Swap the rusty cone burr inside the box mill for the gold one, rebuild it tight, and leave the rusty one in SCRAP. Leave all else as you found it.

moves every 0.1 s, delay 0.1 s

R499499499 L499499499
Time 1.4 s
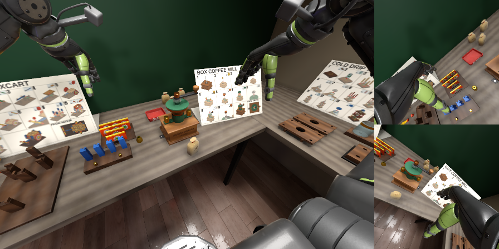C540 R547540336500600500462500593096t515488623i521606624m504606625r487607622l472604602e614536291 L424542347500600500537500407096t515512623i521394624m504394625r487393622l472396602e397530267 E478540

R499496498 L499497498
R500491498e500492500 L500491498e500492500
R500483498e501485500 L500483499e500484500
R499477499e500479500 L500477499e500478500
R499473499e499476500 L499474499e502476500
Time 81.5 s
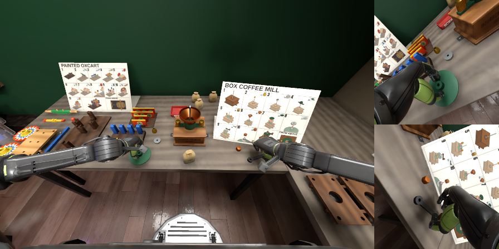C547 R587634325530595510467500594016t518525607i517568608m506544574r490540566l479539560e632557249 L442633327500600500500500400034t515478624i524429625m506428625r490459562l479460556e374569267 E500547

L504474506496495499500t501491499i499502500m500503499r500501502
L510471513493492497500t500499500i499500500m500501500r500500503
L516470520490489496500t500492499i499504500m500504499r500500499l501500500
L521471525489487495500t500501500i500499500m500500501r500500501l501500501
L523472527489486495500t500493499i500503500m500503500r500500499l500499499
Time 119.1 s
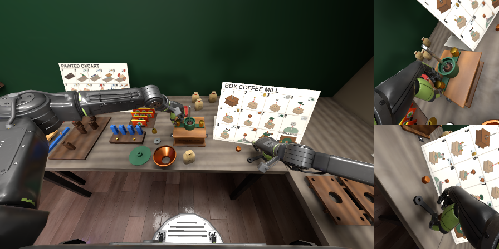C547 R587635325530595510467500594016t518525607i517568608m506544574r490540566l479539560e632557249 L488613359500600500438500421018t515470625i525436626m506437625r490460566l478461560e407551303 E500547

L500499499500465500500t501486496i498508497m500504498r500500497l501500497
L500498499500454500500t502482494i498509497m499507497
L500498500500446500500t503484495r500500497l501500497
L500498500501442500500t504484495i498511497r500500497l501500497
L500498500501441500500m500506498r500500497e550501515
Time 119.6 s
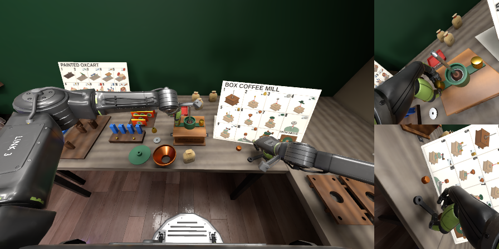C547 R587633325530595510467500594016t518525607i517568608m506544574r490540566l479539560e632557248 L488612359500600499510499401016t513469624i524437625m506438624r490460563l479461556e416551307 E500547

L499498500500445500500i499510497r500500497l500500498
L499498500500452501500t504483495r500500497l500500498e547503508
L499498499500468501500t502491498i499505499m500503499r500500499l500500499
L499498499500490501500t500499500i499499500m499500500r500500502l500500501
L499498500500514500500t500502500i499497500m500498500r500500502
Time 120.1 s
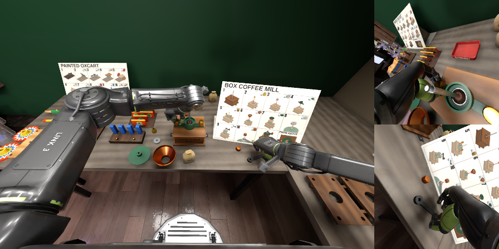C547 R586634325530595510467500594016t518525607i517568608m506544574r490540566l479539560e631557249 L488612358500600500578500438016t513469624i524438626m506438625r491460559l479461553e437553312 E500547

L498498500500534500500t501504500i500496500m500496500
L498499499500548500500t501505500i500494500m501494500r500500502l500500502e458491492
L498500499500555500500t502504500i500496500r500500503l500500503
L499499499499558500500r499499504
L499499499499558500500t501500500e458499484
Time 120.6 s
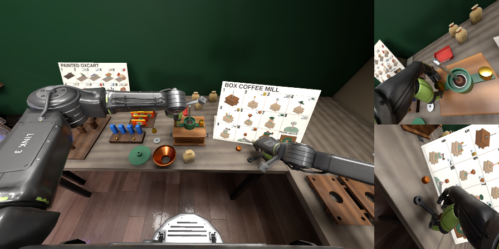C547 R586634325530595510467500594016t518525607i517568608m506544574r490540566l479539560e632557248 L488612359500600500513500401029t514475624i523431626m506432625r491460563l479461557e421551309 E500547

L499499499500553499500t501494500i500506500m500504501r500500502l500500502e469492486
L499499499501546499500t500494500
L499499500501533499500t500494500i500506500m500505500r500500501
L499499500500512499500t500498500i500502500m500505500
L499499499500491499500t500494499i500504499m500503499
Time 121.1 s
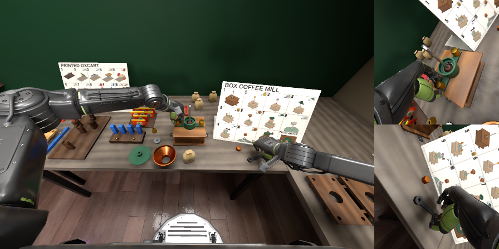C547 R587634325530595510467500594016t518525607i517568608m506544574r490540566l479539560e632557248 L488612359499600500438500421020t515471625i524436626m506436625r490460566l479461559e407549303 E500547

L500499499500472499500t501488496i499507498m500504498r500500497l501499498e507507504
L499499499500458500500t502482494i499509497m500506496
L500499499500449500500r500500497l501500497
L500498500500443500500t503483495i498510497m499508497r500500497l500500498
L500498500500441500500r500500497l500500498e549499516
